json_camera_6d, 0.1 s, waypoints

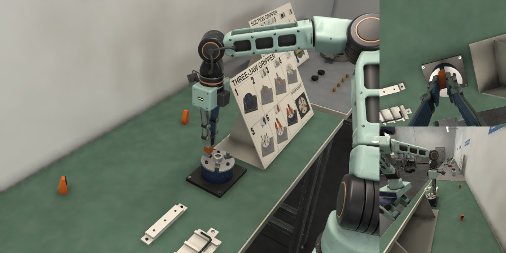R 57 36 1052, 0 84 54, 61 -42 67, 15. Base. Camera 1573, 0 -84 -54
{"arm": {"position": [0.057, 0.036, 1.052], "rotation": [-0.795, -0.326, 0.512, 0.607, -0.425, 0.672], "gripper": 0.015}, "base": [0.000, 0.000, 0.000]}

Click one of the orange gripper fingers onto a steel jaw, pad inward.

{"arm": {"position": [0.056, 0.037, 1.053], "rotation": [-0.796, -0.326, 0.511, 0.606, -0.427, 0.672], "gripper": 0.000}, "base": [0.000, 0.000, 0.000]}
